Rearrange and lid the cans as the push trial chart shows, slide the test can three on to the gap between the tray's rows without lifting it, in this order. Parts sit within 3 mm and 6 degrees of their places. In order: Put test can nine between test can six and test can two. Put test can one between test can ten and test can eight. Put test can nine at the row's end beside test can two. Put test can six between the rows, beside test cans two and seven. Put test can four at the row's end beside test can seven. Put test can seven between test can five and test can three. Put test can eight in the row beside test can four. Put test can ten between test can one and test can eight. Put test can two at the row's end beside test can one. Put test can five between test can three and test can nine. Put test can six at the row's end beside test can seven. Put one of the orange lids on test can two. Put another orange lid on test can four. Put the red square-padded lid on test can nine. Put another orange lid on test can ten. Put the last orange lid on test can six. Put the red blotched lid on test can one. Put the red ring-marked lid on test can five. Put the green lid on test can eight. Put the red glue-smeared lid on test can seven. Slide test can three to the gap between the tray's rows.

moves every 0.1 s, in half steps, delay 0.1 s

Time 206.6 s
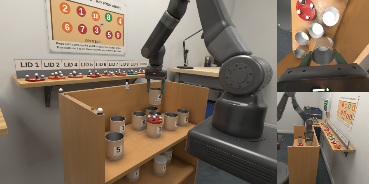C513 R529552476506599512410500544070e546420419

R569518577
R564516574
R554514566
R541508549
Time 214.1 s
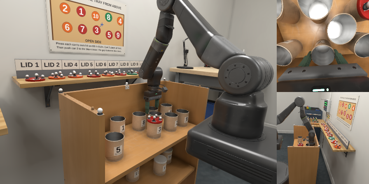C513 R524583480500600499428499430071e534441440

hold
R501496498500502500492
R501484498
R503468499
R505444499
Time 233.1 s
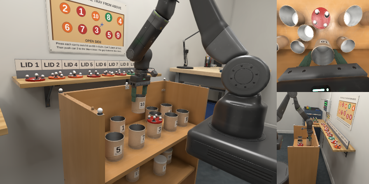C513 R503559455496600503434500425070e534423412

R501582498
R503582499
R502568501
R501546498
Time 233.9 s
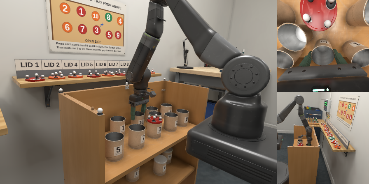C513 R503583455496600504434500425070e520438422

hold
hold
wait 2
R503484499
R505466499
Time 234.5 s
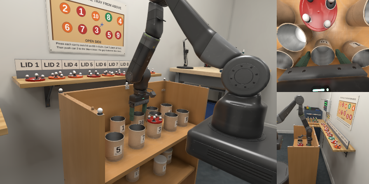C513 R503583455496600503434500425086e519438422

R516446493
R528436488
R545436482498502499500
R563448479497506498500
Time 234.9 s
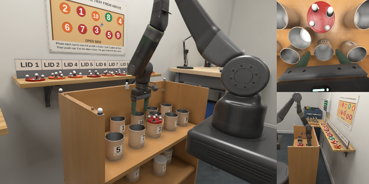C513 R506573454496600504434500425086e526430418

R583462488498506496500
R598476499498506496500
R606492508498506496500
R605504514498506496500
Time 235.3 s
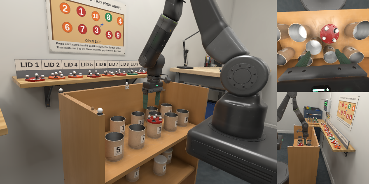C513 R522564451498600502431500428086e539421415

R597516519498506496500
R584524518
R563524515501502498500
R541518510501502498500
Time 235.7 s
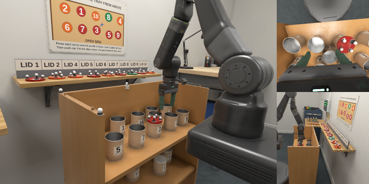C513 R543567455499600500428499430086e547422423

R519508504
hold
hold
hold
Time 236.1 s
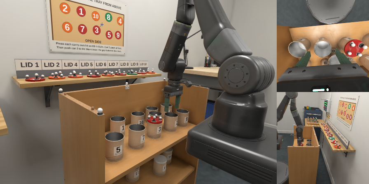C513 R548570456500600500428500431086e548423427

hold
R502520501
R502540501
R500550500
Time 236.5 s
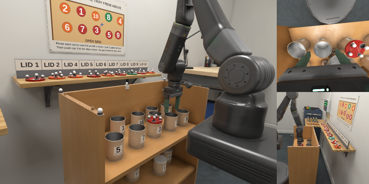C513 R548573456500600500428500431086e547424428

R500548500
R501538498
R501524498
R501512498
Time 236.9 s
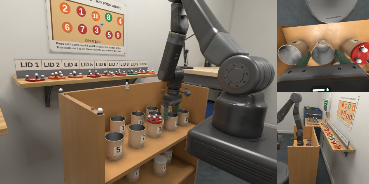C513 R548582457500600500428500431086e542433436

hold
hold
R501498498500500500479
hold
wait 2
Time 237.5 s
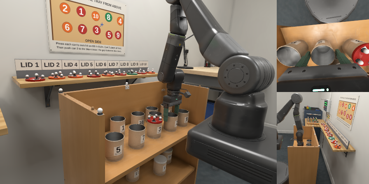C513 R548583457500600500428500431086e541434437

hold
hold
R501496498
R499484497500500500492
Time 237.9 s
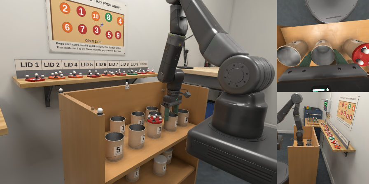C513 R548583457500600500428500431070e541434437

R499466495
R497442485
R496422475
R494408466
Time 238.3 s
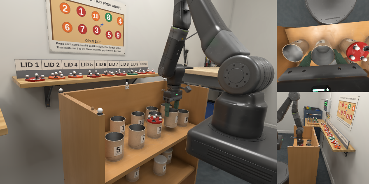C513 R548574455500600500428500431070e544428432

R492406458
R484416456
R470430455
R447446456
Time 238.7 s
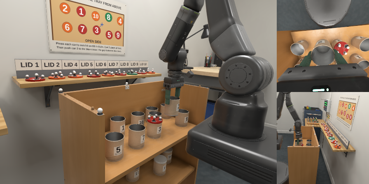C513 R545555446500600500428500431070e554414411

R427458454
R413474455
R402486458
R397498462
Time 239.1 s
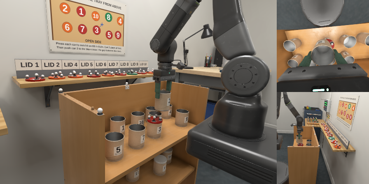C513 R529548437501600501428501431070e555409397

R396506463
R395512465
R394514467
R396516468
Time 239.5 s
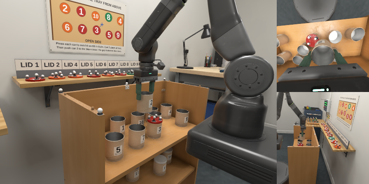C513 R507549429501600500428501431070e545412394

R396518468
R396518468
R396518468
R398516469
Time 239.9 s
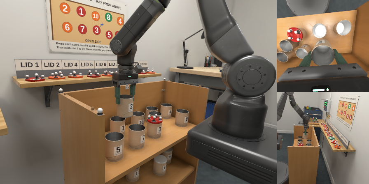C513 R485552422501600500428501431070e531418391

R401516468
R407516469
R417516471
R439512478
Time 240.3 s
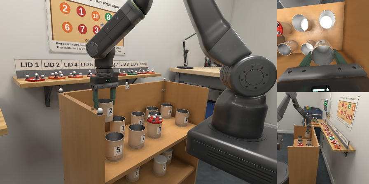C513 R464556416501600500428501431070e518426388

R460508486
R483502493
R497500498
hold
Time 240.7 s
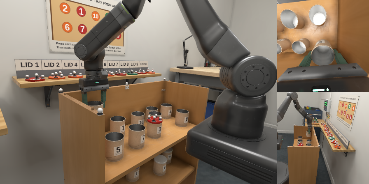C513 R456558413500600500428500431070e513430387

hold
hold
hold
R503498502
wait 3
R503520499
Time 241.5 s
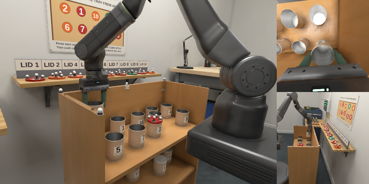C513 R457558413500600500428500431070e513430387

R504544498
R504568498
R503580499
R502580501
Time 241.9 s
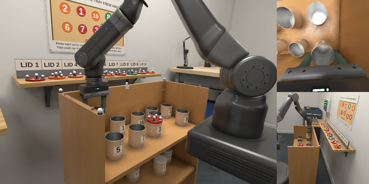C513 R457566413500600500428500431070e508435388

R502568501
R503546499
R503528499499500502516
R503512499
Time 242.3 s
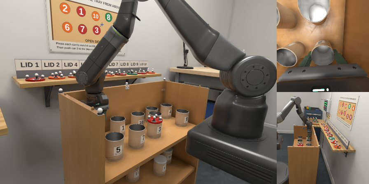C513 R457581413500600500428500431070e500444389

hold
hold
hold
hold
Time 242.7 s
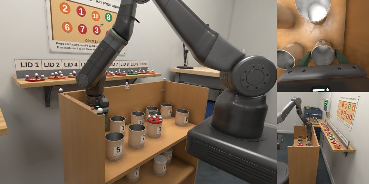C513 R457583413500600500428500431086e499445389

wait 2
R509492492
R518484480
R533474463
R547468451
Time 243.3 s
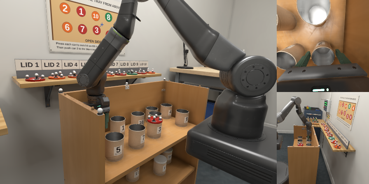C513 R458582411500600500428500431086e500443388

R559464442
R566464437
R568466442
R565470452
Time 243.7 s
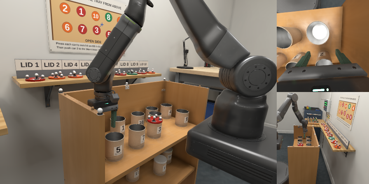C513 R470575399500600500428500431086e508434380

R551478467
R535486479500500500500
R518492489
R506496497
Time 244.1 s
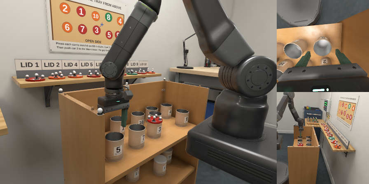C513 R480570391499600500428500431086e515427375

hold
hold
R500520500
R500540500
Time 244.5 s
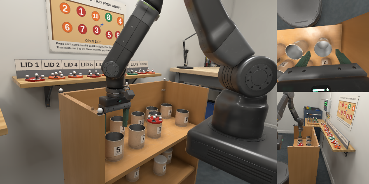C513 R481570391500600500428500431086e516427375

R500550500
R502548501
R502538501
R502524501
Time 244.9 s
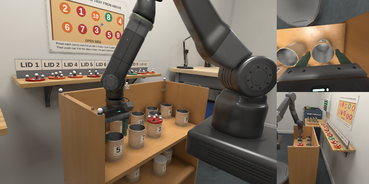C513 R481581391500600500428500431086e508434375

R502510501
hold
R503500499
R503500499500500500479
hold
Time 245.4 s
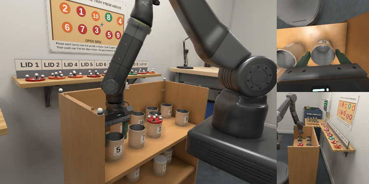C513 R481583391500600500428500431086e505436375

hold
hold
hold
hold
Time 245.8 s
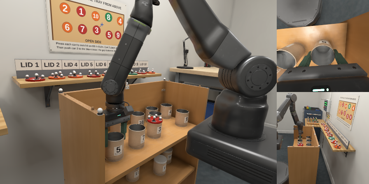C513 R481583391500600500428500431071e505436375

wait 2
R502488501500500500492
R502474501
R507450504
R515424511
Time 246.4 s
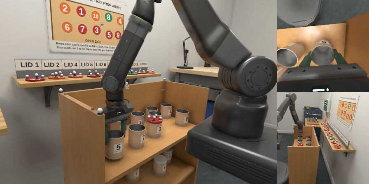C513 R481579391500600500428500431070e507435375

R529410521
R543408534
R556418546
R569434556
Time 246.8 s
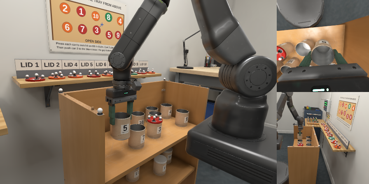C513 R488561397499600500428499431070e523421377

R579452564
R584464571
R584472574
R586480575
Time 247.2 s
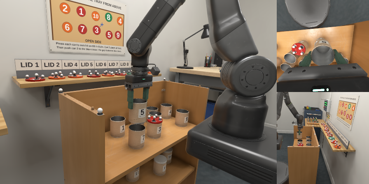C513 R504551410499600499428499431070e540413384

R589486574
R588490576
R587496578
R587502578
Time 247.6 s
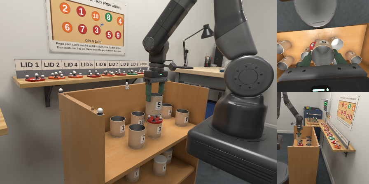C513 R522548426499600499428499431070e551409391

R584510578
R582518577
R578526577
R569534572
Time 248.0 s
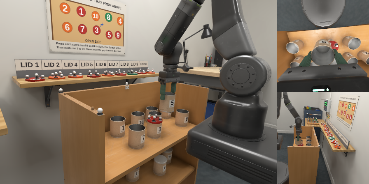C513 R540551442499600499428499431070e556410401

R557534558
R539528541
R523518525
hold
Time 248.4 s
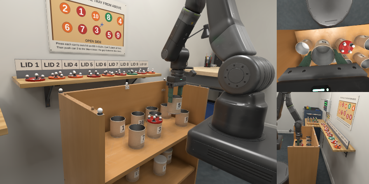C513 R551557453500600499428499431070e557414414

R502502501
hold
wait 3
R499500497
R498500496
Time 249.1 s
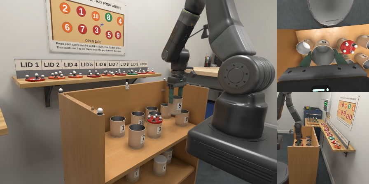C513 R551558454500600500428500431070e557415416

hold
hold
hold
R503520499
R504544498
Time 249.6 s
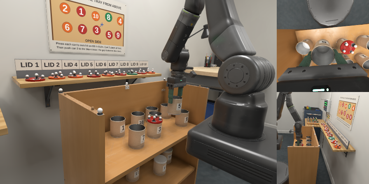C513 R551558454500600500428500431070e556415416

R503570499
R502582501
R501580498
R501568498
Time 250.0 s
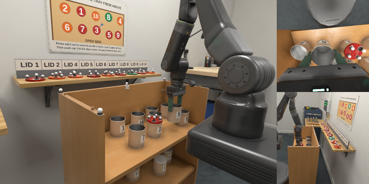C513 R551571454500600499428500431070e549424428

R501548498
R500528500500500500516
R501510498
hold
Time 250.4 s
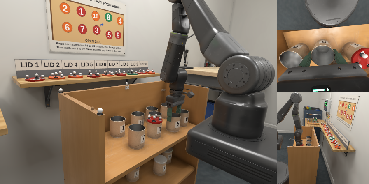C513 R551583454500600499428500431070e543433437

hold
hold
hold
R498484499
R494468503
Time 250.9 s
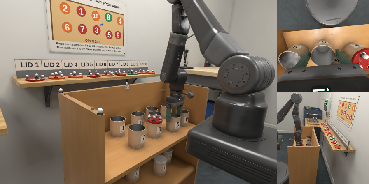C513 R551583454500600499428500431086e542434438

R484450512502502501500
R471442518502504501500
R450446522500506500500
R432460521500508500500
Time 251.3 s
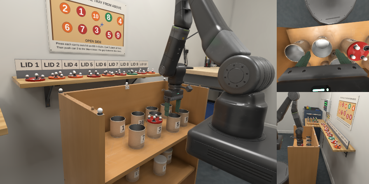C513 R548574456500600500427500432086e546426430

R421480512500508500500
R422494503500508500500
R437504496
R459508490500502500500
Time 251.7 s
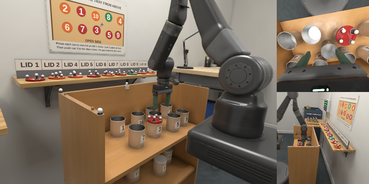C513 R532568459500600500423500436086e541425424

R481506493
R495502497
hold
hold
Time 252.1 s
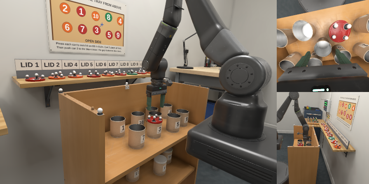C513 R527570458500600500422500437086e537426423

hold
R501518498
R501540498
R501550498
R501548498
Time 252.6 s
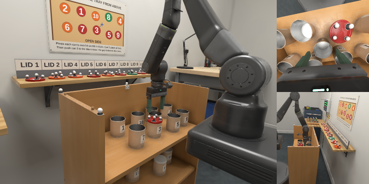C513 R527574458500600500422500437086e535429426

R501538498
R501524498
R501510498
R500502500
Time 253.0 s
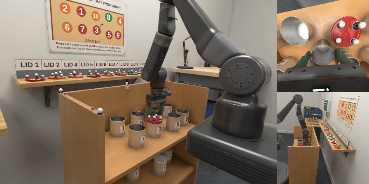C513 R527582458500600500422500437086e530435431

hold
R500498500500500500479
hold
hold
hold
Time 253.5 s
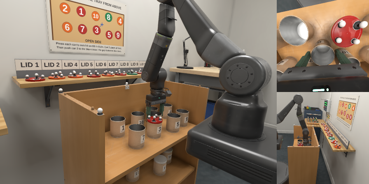C513 R527583458500600500422500437086e530436431

hold
R501500498
R501498498
R501484498500500500492
R501468498
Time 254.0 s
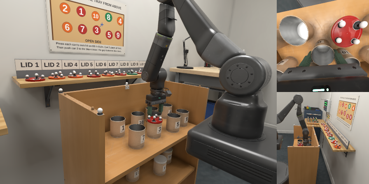C513 R527583458500600500422500437070e530436431

R498442499500502500504
R495422497
R488406497500500500500
R479404497
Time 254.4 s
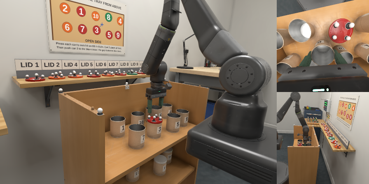C513 R526571458500600500422500438070e536427424

R471418495
R463436488
R458456473
R453468454
